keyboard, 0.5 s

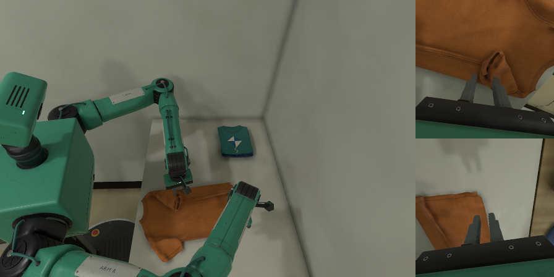R 143 877 383, -1 100 1, 14 1 -99, 16. L -91 924 540, 0 100 1, -95 0 -31, 30. Base. Camera 1018, 3 73 68, 100 -4 0

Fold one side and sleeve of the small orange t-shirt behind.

L> f23 s1 e1
